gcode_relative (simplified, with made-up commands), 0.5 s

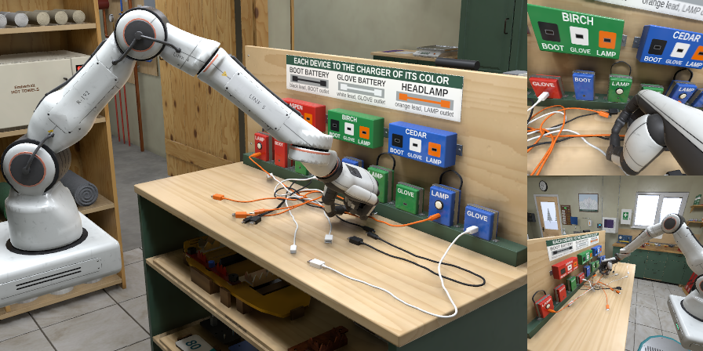R 711 -247 18, 16 41 -90, 94 -33 2, 0, tips 24 55 155, 27 73 157, 10 64 89, -15 61 80, -31 59 73. Base. Camera -276 -1300 570, 55 78 -30, 81 -58 -2

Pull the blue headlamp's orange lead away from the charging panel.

G91 G1 X-9.0 Y-19.7 Z2.0 A0.0 B0.0 C0.0 S0.5
